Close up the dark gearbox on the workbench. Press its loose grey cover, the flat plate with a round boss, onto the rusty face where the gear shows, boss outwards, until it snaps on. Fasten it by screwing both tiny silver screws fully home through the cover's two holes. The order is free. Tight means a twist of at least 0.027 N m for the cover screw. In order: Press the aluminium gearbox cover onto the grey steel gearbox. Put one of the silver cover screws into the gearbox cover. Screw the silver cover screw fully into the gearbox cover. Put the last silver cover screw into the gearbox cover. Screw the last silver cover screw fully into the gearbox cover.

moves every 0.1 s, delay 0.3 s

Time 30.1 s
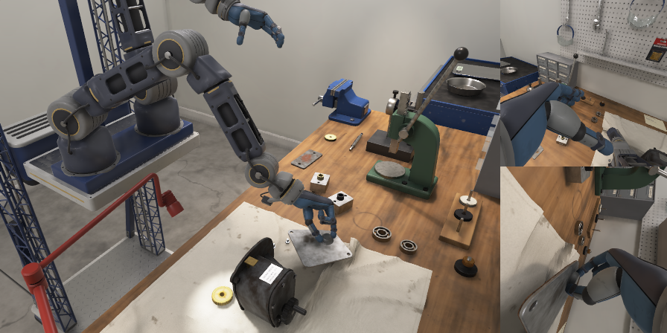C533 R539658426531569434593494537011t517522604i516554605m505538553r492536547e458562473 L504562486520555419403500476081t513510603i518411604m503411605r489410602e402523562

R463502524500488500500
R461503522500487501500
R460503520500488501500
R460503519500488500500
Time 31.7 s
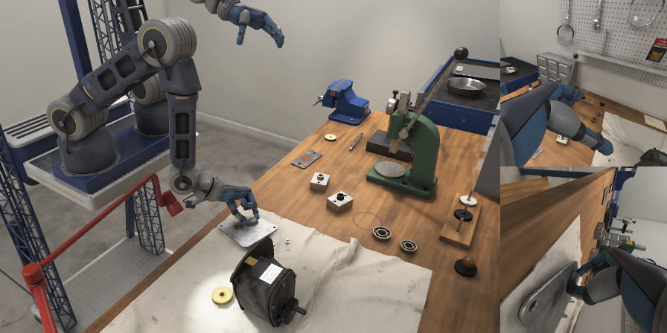C533 R499670452555569453569494572010t515523604i515554606m505538553r492536547e453557467 L504562486520555419403500476081t513510603i518411604m503411605r489410602e402523562

Rt503494500i502504500
Rt501487500i500512499m500499504r500499504
Rt500486500i498511499m500500505r500498506
Rt499485501i497508500m500500505r500498507
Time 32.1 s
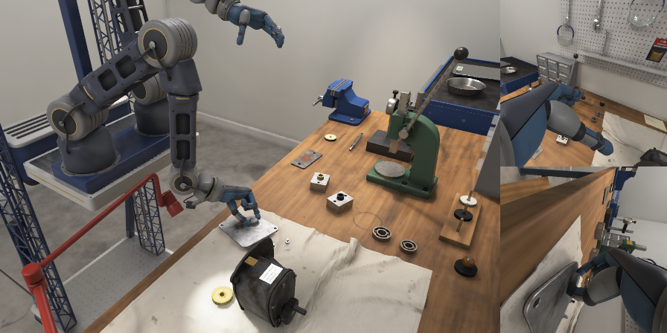C533 R499670452556569453569494572014t514521604i516557606m505538553r492536547e453558467 L504562486520555419403499476081t513510603i518411604m503411605r489410602e402523562

Rt500489500m500500505
Rm500500504r500500503
Rt501496500m500499504r500500502
R499496500t501498500
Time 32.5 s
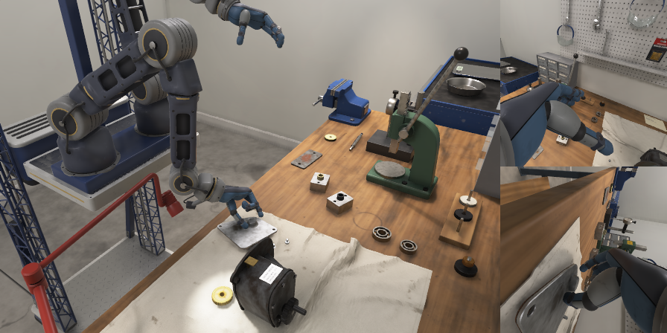C533 R499670452555569453569494572032t512508604i513568606m505537558r492534553e453558467 L504562486520555419403500476081t513510603i518411604m503411605r489410602e402523562

R499492500501500500500t501501501i500498500
R499489500503502502500t501512500i501490499m500500499r500500499
R500488501506505504500t501517499i501486498m500500498r500501498
R500487501508506506500t500512499i500492498r500500499
